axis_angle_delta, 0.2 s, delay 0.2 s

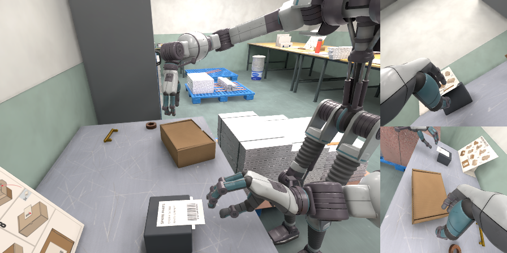R 659 -307 152, -11 -17 -98, 56 80 -21, 57, tips 21 19 153, 30 96 155, 6 97 155. L 700 238 90, 80 -26 -54, -51 17 -84, 40, tips 21 -28 153, 30 -88 155, 6 -88 155. Base. Camera 892 564 496, -30 -84 -44, -94 34 -2

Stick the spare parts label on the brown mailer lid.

right position: 0.0 0.0 -0.1; gripper: 5.7; thumb: 0.0 0.0 0.0; index: 0.0 0.1 0.0; middle: 0.0 0.0 0.0
left position: 1.8 -0.7 -0.4; rotation: 0.02 0.06 1.00 0.5; gripper: 3.1; thumb: 0.0 -0.5 0.0; index: 0.0 0.5 0.0; middle: 0.0 0.5 0.0
base: 0.0 0.0 0.0
